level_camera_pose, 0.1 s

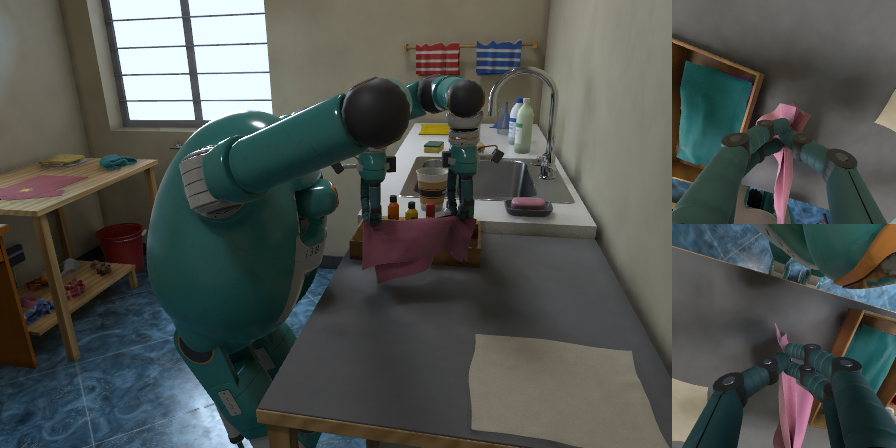R 62 373 1026, -1 100 0, -7 -1 100, 0, tips 0 -2 143, 12 9 144, -12 6 146. L 248 371 1043, 1 100 1, 7 1 -100, 0, tips 0 5 143, 12 -2 147, -12 -8 143. Base. Camera 524, -1 35 94, 100 4 0
R516593506499600500493499600000t500500500i500500500m500500500 L562593511501600501507501400000t500500500i500500500m500500500 B500500500

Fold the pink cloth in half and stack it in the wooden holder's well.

R516594511499600500501500600000t500514492i500492497m500485492 L562593512501600501500501400000t500484491i500518490m500506498
